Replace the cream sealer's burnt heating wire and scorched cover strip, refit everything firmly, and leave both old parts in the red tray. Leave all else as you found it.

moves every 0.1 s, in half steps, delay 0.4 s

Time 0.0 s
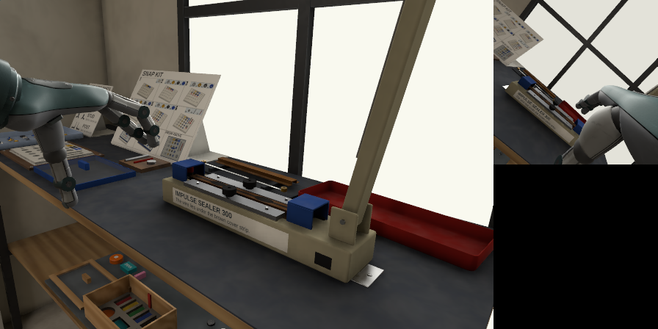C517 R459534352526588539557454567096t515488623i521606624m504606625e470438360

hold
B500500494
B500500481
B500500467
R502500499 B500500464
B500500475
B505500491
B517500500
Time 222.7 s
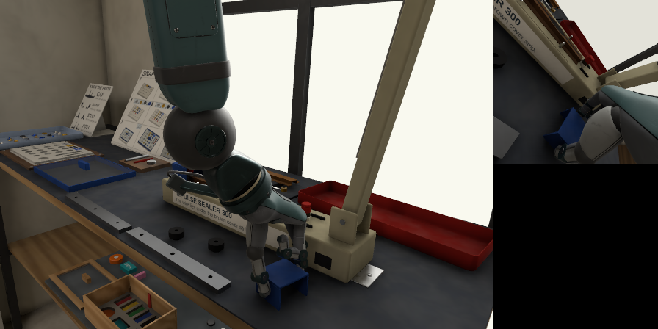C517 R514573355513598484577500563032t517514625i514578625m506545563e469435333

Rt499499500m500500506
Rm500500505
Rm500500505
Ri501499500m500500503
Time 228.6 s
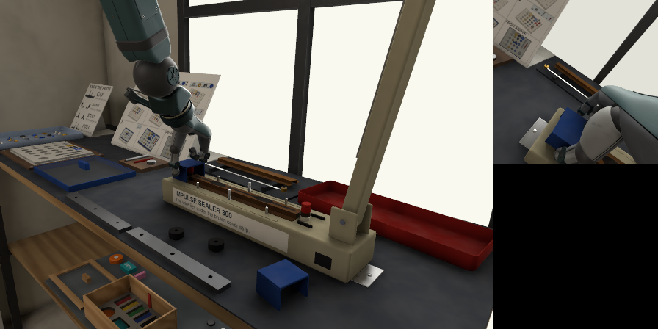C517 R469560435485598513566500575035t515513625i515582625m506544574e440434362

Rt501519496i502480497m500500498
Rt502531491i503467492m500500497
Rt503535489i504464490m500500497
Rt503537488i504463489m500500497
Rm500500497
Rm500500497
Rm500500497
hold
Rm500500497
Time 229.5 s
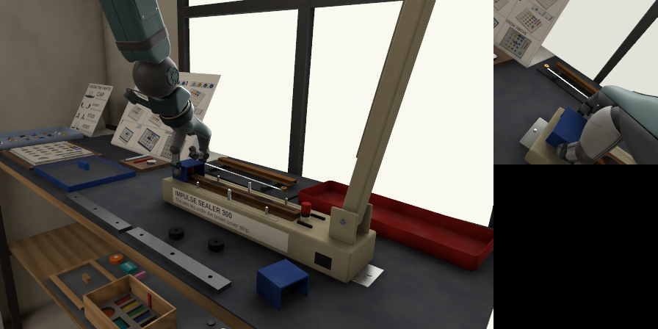C517 R469560435485598513566500575028t515518624i515579625m506544571e440434362

hold
Rm500500497
hold
hold
R503492498m500501499
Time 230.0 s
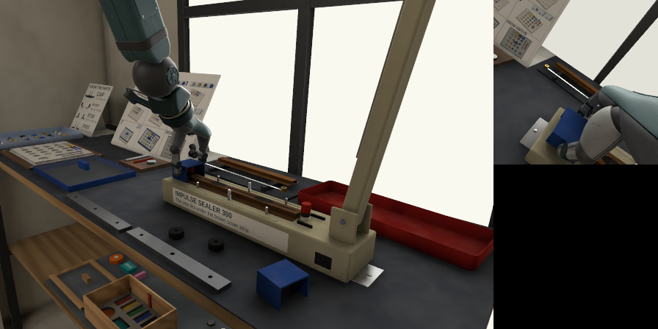C517 R469560435485598513566500575028t515518624i514579625m506544566e440434362

R503486498
R502482499
R500482500
R500478500
R500476500
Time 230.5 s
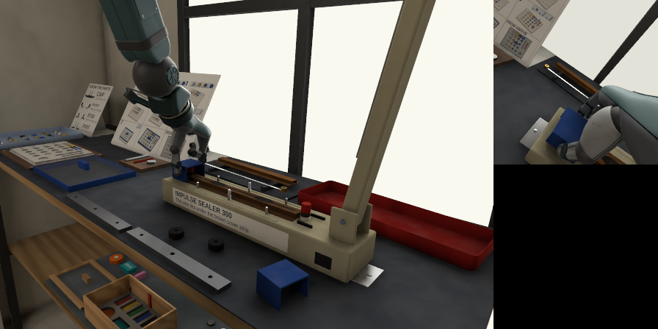C517 R469560435485598513566500575028t515518624i514579625m506544564e440434362

R500484500
R500494500
R500500500500500500500
hold
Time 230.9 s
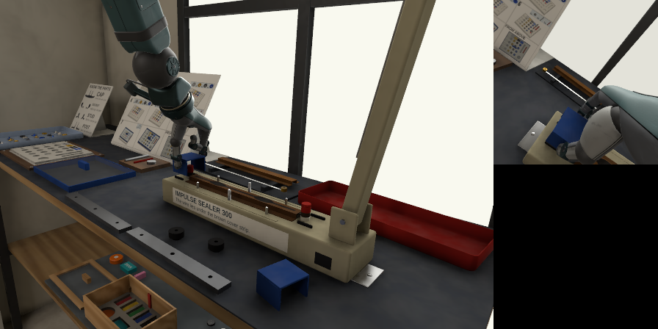C517 R469555435485598513566500575029t515518624i514579625m506545563e439432360

R499498498t502535488
R497484499
R488472503500498500500t502534489i505465490
R460476509500492500500
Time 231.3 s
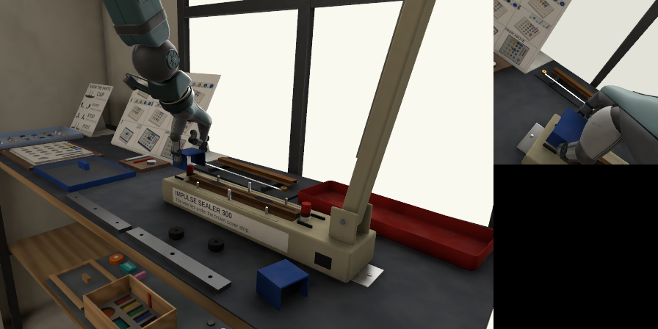C517 R469553436485598513566500575029t515518624i514579625m506545563e438431359

R433488517500486500500
R414496522500482500500t502533490i505466491
R406500525500480500500
R404502524500480500500
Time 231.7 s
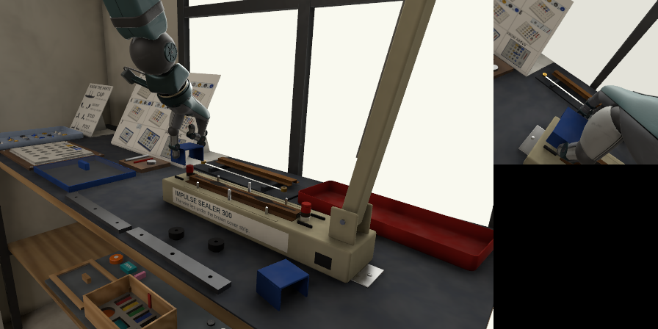C517 R467549436485598513565500576029t515518624i514579625m506545563e437429357

R405508523500480500500
R419530519500484500500
R439554516501488502500
R463572509
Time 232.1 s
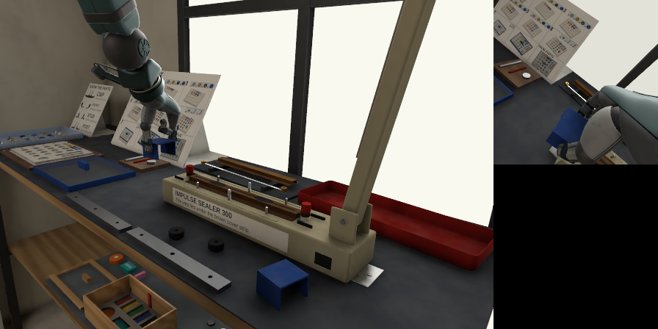C517 R450549440483598511554500584029t515518624i513579625m506545563e430427358

R484578505
R496570500500500500500
R499558498
R499542498
